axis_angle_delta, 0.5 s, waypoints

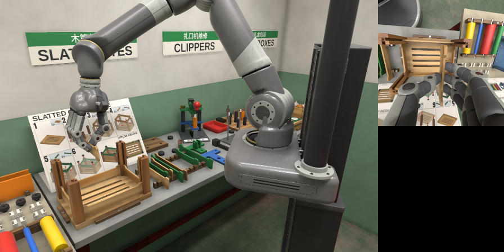R 602 157 230, 8 12 -99, 51 85 15, 1, tips 0 -10 175, 30 15 177, 0 14 178, -30 14 177. Base. Camera 54 801 570, 29 -89 -34, -95 -31 0

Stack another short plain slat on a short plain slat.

position: 4.2 7.2 -2.2; rotation: 0.79 -0.60 0.13 1.0; gripper: 0.0; thumb: 0.0 1.1 -0.5; index: 0.0 -0.6 -0.2; middle: 0.0 -0.6 -0.2; ring: 0.0 -0.6 -0.2
base: 0.0 0.0 0.1
